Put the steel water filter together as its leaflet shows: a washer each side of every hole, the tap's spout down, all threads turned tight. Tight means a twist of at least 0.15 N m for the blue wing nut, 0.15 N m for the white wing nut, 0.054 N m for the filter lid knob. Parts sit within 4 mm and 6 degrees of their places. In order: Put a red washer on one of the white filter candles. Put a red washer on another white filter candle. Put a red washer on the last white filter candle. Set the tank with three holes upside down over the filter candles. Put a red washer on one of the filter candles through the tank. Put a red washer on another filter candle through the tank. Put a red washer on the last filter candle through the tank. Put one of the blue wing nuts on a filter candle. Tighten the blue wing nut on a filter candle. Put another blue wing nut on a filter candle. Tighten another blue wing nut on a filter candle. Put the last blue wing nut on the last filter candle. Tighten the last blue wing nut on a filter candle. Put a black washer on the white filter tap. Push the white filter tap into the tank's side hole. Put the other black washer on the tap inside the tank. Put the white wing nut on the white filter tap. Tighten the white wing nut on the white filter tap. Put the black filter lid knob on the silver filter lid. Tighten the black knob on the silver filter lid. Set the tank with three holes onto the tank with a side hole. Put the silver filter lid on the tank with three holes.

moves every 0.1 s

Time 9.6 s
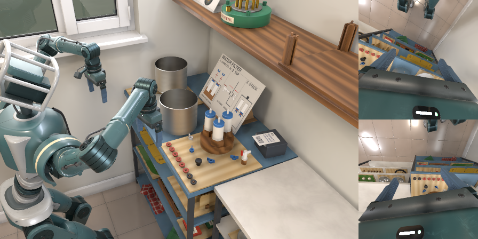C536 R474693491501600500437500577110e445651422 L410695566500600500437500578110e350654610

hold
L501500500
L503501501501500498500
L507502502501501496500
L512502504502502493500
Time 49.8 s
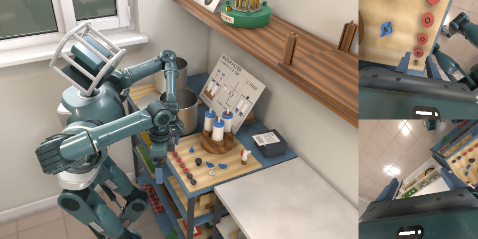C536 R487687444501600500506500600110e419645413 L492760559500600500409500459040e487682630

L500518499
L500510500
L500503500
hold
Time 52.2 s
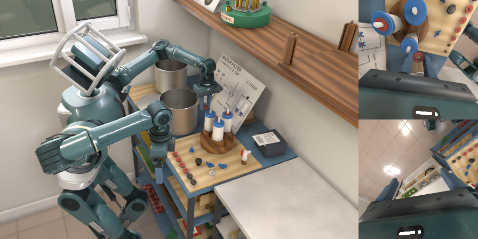C536 R487687444501600500506500600110e419645413 L534716579500600500409500459027e481668632

L518489509
L509497504
L503500501500500500500
hold
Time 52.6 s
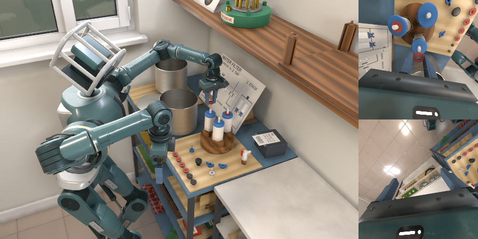C536 R487687444501600500506500600110e419645413 L539713581500600500409500459027e482668630

L499500500
L499501500
L500503499
L501507497
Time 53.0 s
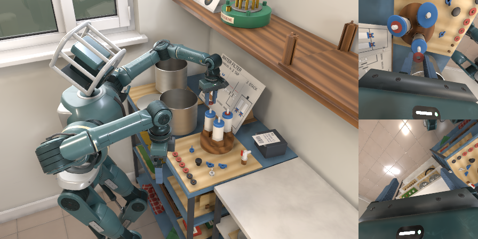C536 R487687444501600500506500600110e419645413 L538714581500600500409500459027e482668631

L501512496e502501498
L501515496
L501514498
L500511499
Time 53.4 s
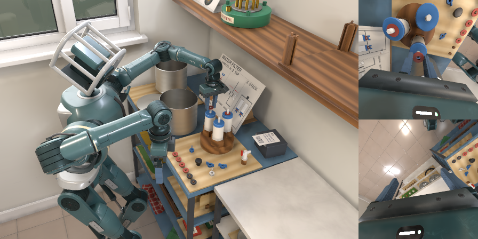C536 R487687444501600500506500600110e419645413 L539719580500600500409500459027e483669630

L500507500
L500504500
hold
hold
hold
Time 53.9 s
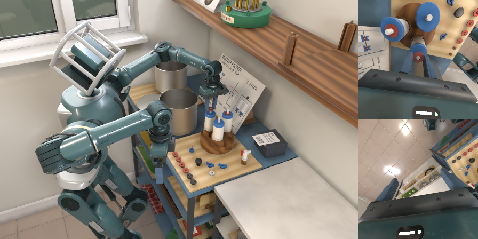C536 R487687444501600500506500600110e419645413 L539721580500600500409500459027e483670630

L500509500
L500517500500500500511
L500514500
hold
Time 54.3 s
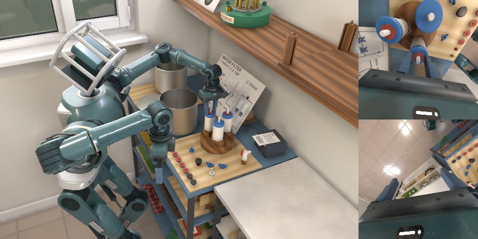C536 R487687444501600500506500600110e419645413 L539726579500600500409500459038e484672631

hold
L500500500
L500494500
L499485499
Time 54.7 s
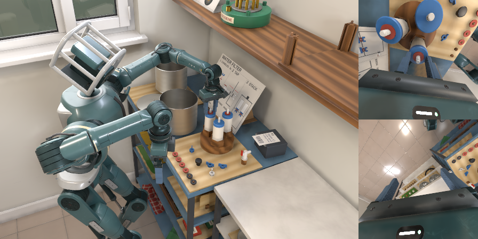C536 R487687444501600500506500600110e419645413 L539725580500600500409500458038e484672631

L495473494
L488468487500500500503
L475486478
L464510471e497495501
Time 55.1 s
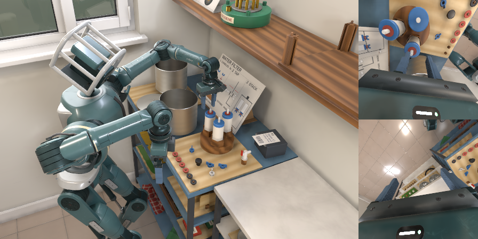C536 R487687444501600500506500600110e419645413 L535715576500600500409500459041e483667630

L459526470
L460531471
L461535472
L462537473499500500503
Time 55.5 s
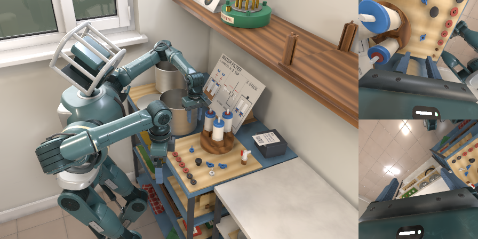C536 R487687444501600500506500600110e419645413 L519726564500600501409500458041e483669629

L464540475
L465542477
L467544479e512511486
L470543482
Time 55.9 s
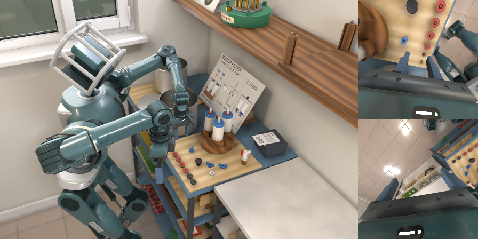C536 R487687444501600500506500600110e419645413 L502746553500600500409500458044e488674624

L480535488
L491525494
L498513499
L500505500
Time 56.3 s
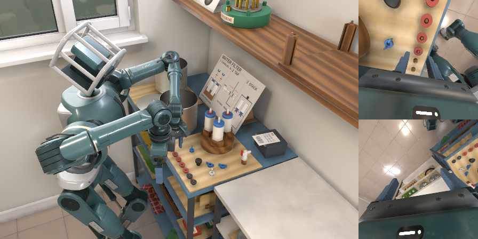C536 R487687444501600500506500600110e419645413 L496757549500600500409500458044e491678620

hold
hold
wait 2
L500510500500501500497
L500521500500501500496
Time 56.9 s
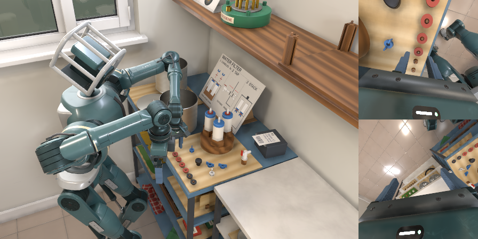C536 R487687444501600500506500600110e419645413 L497758549500600500409500459041e491679620

L499524500
L500519500
L500510500
hold
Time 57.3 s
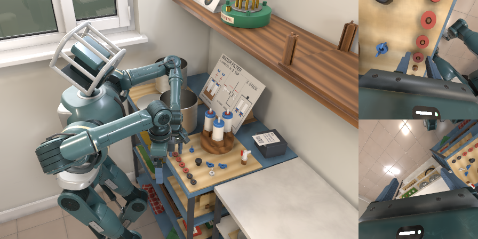C536 R487687444501600500506500600110e419645413 L496766549500600500409500459040e493684619

hold
L500500501500500500477
hold
hold
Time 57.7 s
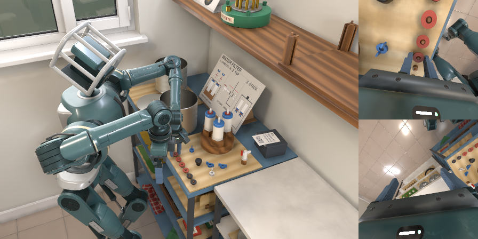C536 R487687444501600500506500600110e419645413 L496766549500600500409500459028e493684619

hold
L500499500
L500494500
L502486500
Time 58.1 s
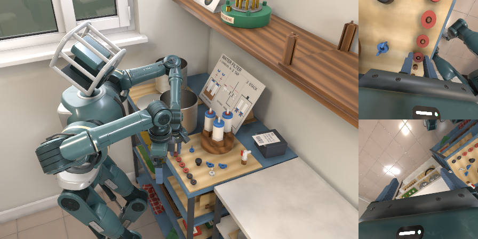C536 R487687444501600500506500600110e419645413 L497765549500600500409500459027e492683619

L512474503
L522464506e492480510
L531460509e492480508
L535459510
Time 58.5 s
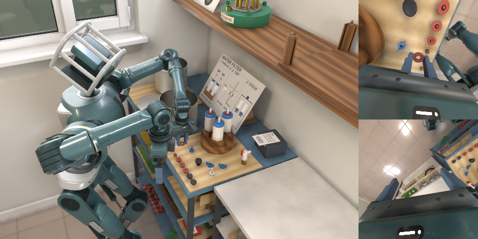C536 R487687444501600500506500600110e419645413 L506750552500600500409500459027e490677623

L537460510
L538460510
L538461511
L539462511
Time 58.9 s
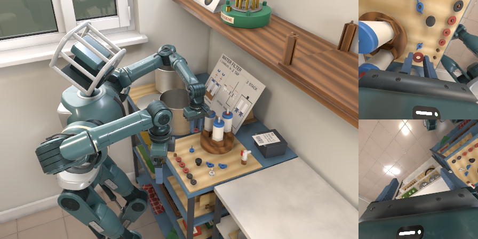C536 R487687444501600500506500600110e419645413 L522733557500600500409499459027e488672624

L540463510
L540464510
L541465510
L540468510501499500500
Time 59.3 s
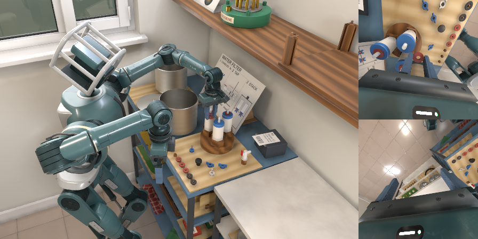C536 R487687444501600500506500600110e419645413 L539718561499600499409499459027e489668618

L532478508
L521490505
L510498503500500499500
hold
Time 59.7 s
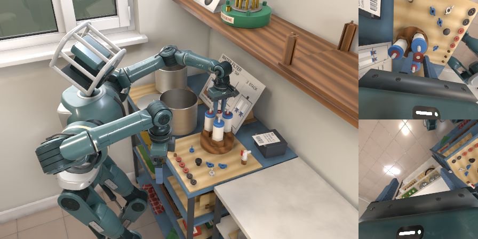C536 R487687444501600500506500600110e419645413 L547713562500600500409500459027e491667612

hold
L500500500
hold
L501503498
L501507497
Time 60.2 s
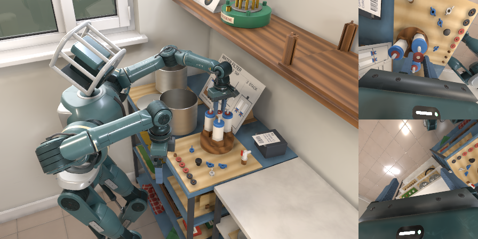C536 R487687444501600500506500600110e419645413 L547714562500600500409500459027e491667612

L501512496
L501514496
L500513497
L500511498e500501500
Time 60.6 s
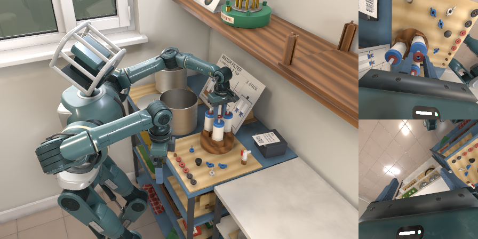C536 R487687444501600500506500600110e419645413 L547719561500600500409500459027e492670612

L500507500
L500504500
hold
hold
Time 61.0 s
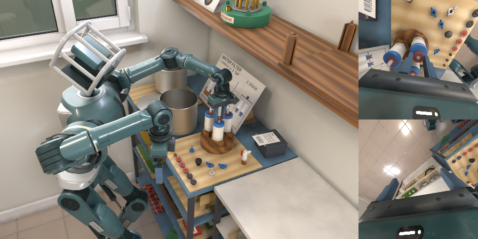C536 R487687444501600500506500600110e419645413 L547721561500600500409500459027e492670612

hold
L500509500
L500517500500500500511
L500514500
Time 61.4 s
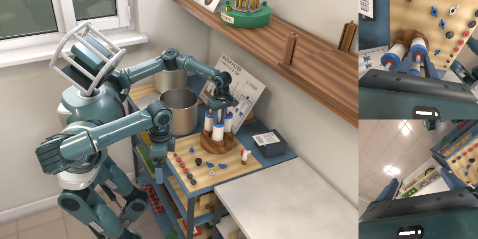C536 R487687444501600500506500600110e419645413 L547725561500600500409500459030e492671612

L500505500
hold
L500500500
L500494500
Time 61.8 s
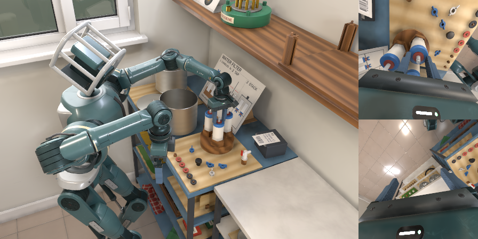C536 R487687444501600500506500600110e419645413 L547726561500600500409500459038e493672612

L499486502
L496478511
L491476524500500500497
L486481539
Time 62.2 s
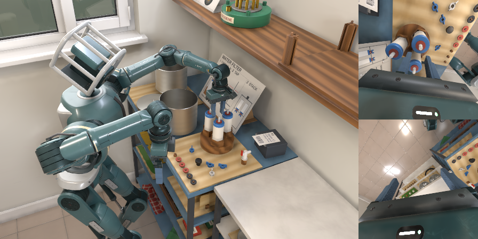C536 R487687444501600500506500600110e419645413 L545717567500600500409500459035e490668616

L481489550
L479494554
L479497555
L479501555e470505540
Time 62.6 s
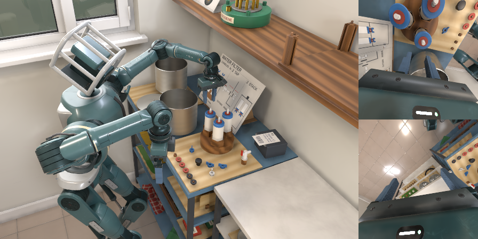C536 R487687444501600500506500600110e419645413 L536715590500600499409500459035e479669635

L479505555501500501497e468507537
L479510554e468511534
L480513553
L480515552
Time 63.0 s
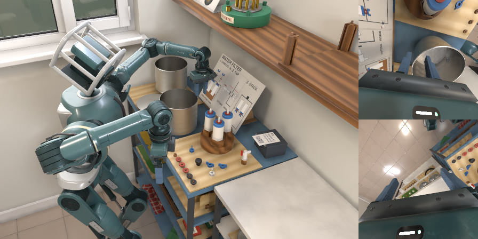C536 R487687444501600500506500600110e419645413 L529718610500600500409500459035e466673650

L481516549
L486517535
L493516519
L498510507
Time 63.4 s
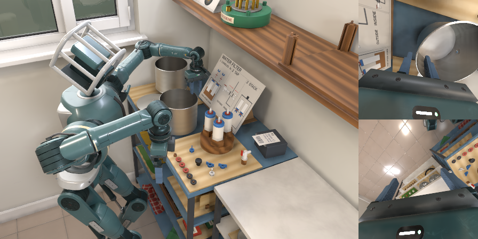C536 R487687444501600500506500600110e419645413 L523726625500600500409500459032e456680657

hold
hold
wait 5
L501506500500500500496
L501513500500500500491
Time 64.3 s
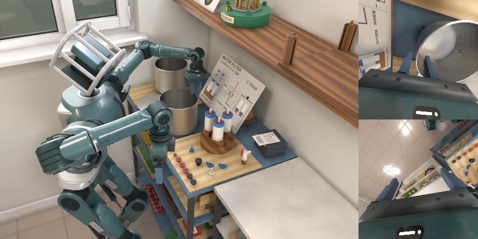C536 R487687444501600500506500600110e419645413 L523727625500600500409500459031e456680658

L501522500
L501527501500500500494
L501529501
L500527500499500500497
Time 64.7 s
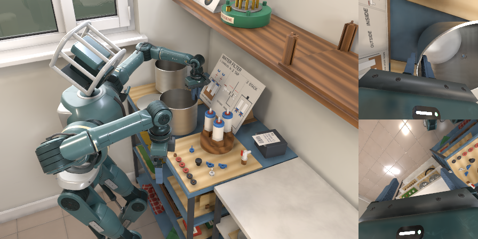C536 R487687444501600500506500600110e419645413 L524737626500600500409500459017e456683658

L500521500
L500514500500500499486e500500500
L500507500
hold
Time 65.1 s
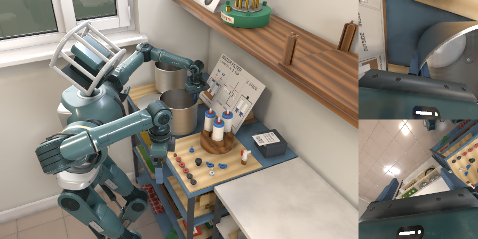C536 R487687444501600500506500600110e419645413 L524743626500600500409500459003e456684658

hold
L500500500500499500500
L500497500
L499494501500498500500
L492492504500490500500
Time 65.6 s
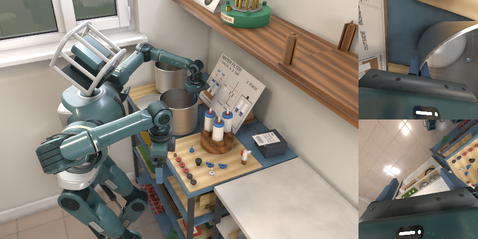C536 R487687444501600500506500600110e419645413 L523743626501600501410502457003e455684658

L482492507500482501500
L475494509499478502500
L475494508498478502500
L479499506498482502500
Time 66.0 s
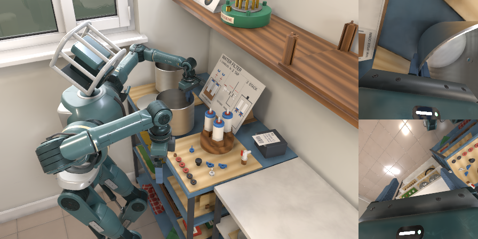C536 R487687444501600500506500600110e419645413 L514741630502600501428502431003e446686662

L484503504499488502500
L491505502499494502500
L496503500498498502500
L499502499
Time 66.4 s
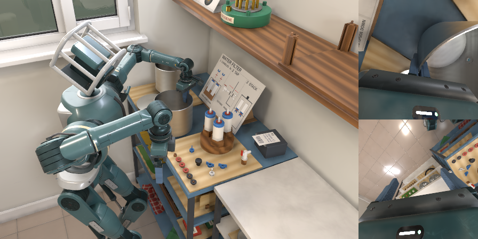C536 R487687444501600500506500600110e419645413 L511743631500600500434500425003e443688663

hold
hold
hold
L500501500500500500517
hold
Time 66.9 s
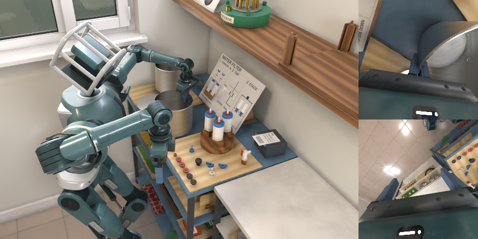C536 R487687444501600500506500600110e419645413 L511743631500600500434500425003e443688663

hold
hold
L500497500
L500490500
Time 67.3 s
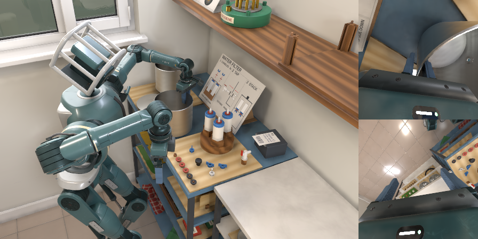C536 R487687444501600500506500600110e419645413 L511743631500600500434500425020e443688663

L500480500
L500470500
L499465506500497500500
L495466516500492500500
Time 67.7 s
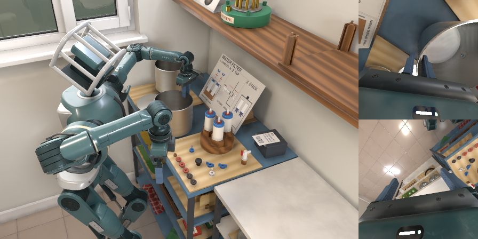C536 R487687444501600500506500600110e419645413 L511732631500600500435500424020e443687663

L490474531500486500503
L486485545500480500500
L483493554500475501504
L481495556501474501500
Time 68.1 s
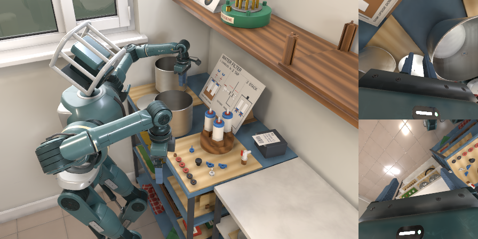C536 R487687444501600500506500600110e419645413 L505724648500600499458499409025e434690665

L482495556501474500500
L482495557501474500500
L482495557501474500504
L482494557501474500500
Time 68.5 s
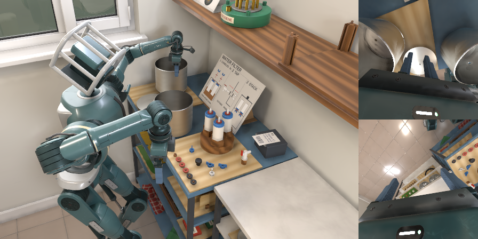C536 R487687444501600500506500600110e419645413 L498722672501600499494499400029e427693666

L484499546501479501500
Re499500500 L490506530501487501500e498506500
L496508514501494500500
L499504505
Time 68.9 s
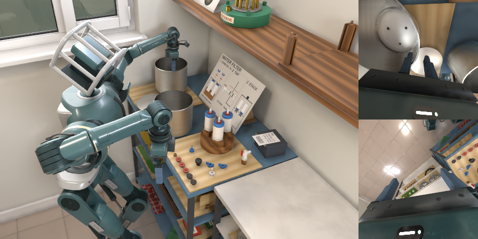C536 R487687444501600500506500600110e419645413 L493723686500600499516499401029e426695666

L500502501
hold
L501500500500500500500
hold
hold
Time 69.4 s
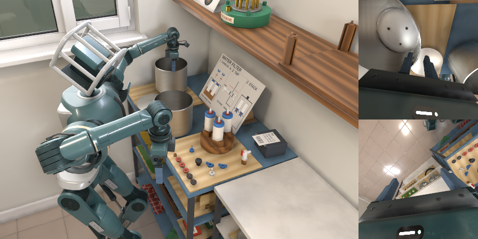C536 R487687444501600500506500600110e419645413 L493724687500600500517500401029e426695666

L501506500
L502513500500500500494
L503521501
L502527501500500500492
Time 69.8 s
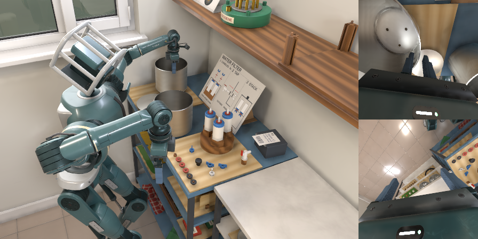C536 R487687444501600500506500600110e419645413 L494729687500600500517500401023e425696666

L501529501
L500527500500500500497
L500521500
L500514500
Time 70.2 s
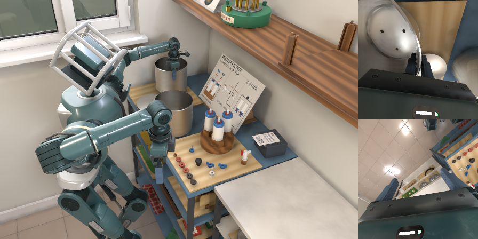C536 R487687444501600500506500600110e419645413 L495740687500600500517500401014e423697666

L500507500
hold
hold
L500499500500500500486
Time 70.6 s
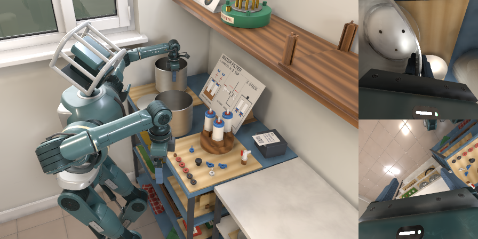C536 R487687444501600500506500600110e419645413 L495742687500600500517500401014e423697666

hold
hold
hold
L500499501
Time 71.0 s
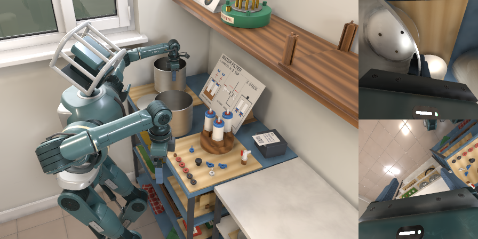C536 R487687444501600500506500600110e419645413 L495741687500600499517499401005e423697666

L500493501
L500484499
L500472492502502500500
L500463484503504500500
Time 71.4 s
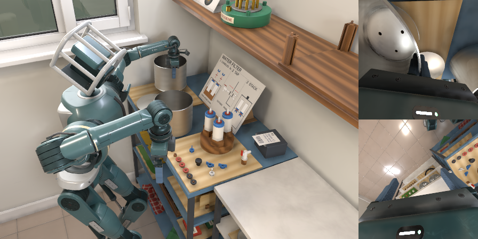C536 R487687444501600500506500600110e419645413 L494734685500600498515498401005e423697666

L499462475502505500500
L498466471501506500500
L498474475502505500500
L499481482502504501500
